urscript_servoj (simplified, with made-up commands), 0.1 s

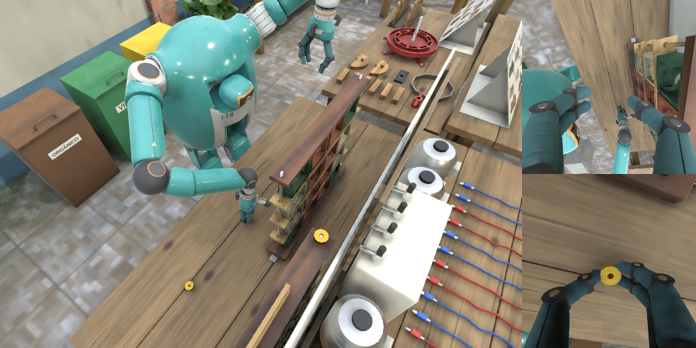R joints 76 50 -98 106 -110 62 -43, 379 -163 44, 1 -2 -100, 52 -85 2, 18, tips 0 -18 144, 12 18 146, -12 18 146. L joints 134 83 -93 120 -48 91 58, 309 205 488, -4 -7 -100, 100 -8 -3, 50, tips 0 35 145, 12 -33 146, -12 -33 146. Torso joints 485. Base. Camera 839 -498 1049, -46 40 -80, 68 73 -3
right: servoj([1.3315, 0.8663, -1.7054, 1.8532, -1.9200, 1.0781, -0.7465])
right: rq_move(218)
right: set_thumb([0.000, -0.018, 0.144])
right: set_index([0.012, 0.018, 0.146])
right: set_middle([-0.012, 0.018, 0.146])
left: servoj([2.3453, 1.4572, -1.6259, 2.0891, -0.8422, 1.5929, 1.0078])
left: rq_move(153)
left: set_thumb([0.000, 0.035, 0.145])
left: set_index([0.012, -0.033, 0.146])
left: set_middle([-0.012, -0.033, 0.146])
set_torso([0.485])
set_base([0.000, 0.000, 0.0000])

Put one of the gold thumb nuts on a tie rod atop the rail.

right: servoj([1.3603, 0.7353, -1.7215, 1.7917, -1.9164, 1.0872, -0.8169])
right: rq_move(248)
right: set_thumb([0.000, 0.001, 0.136])
right: set_index([0.012, 0.002, 0.140])
right: set_middle([-0.012, 0.002, 0.140])
left: servoj([2.3426, 1.4554, -1.6273, 2.0888, -0.8425, 1.5905, 1.0074])
left: rq_move(152)
left: set_index([0.012, -0.032, 0.146])
left: set_middle([-0.012, -0.034, 0.146])
set_base([0.000, 0.000, 0.0001])
